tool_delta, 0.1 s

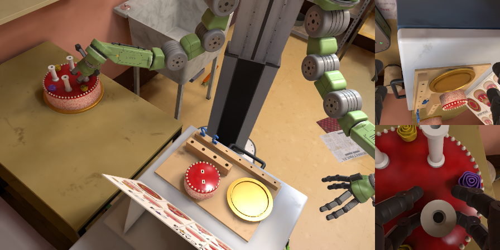R -374 882 985, -45 81 39, 63 -2 77, 33, tips 19 -24 147, 18 24 147, -18 26 146, -18 -24 146. L 567 875 443, -58 81 6, -43 -25 -87, 126, tips 19 74 146, 18 -74 146, -18 -74 146, -18 74 146. Base. Camera 990, 7 77 64, 100 -10 0

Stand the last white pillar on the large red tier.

R499500501500500500501t500500500i500500500m500499500r500494501 L500500500500500500500t500500500i500500500m500501500r500499500 B500500500
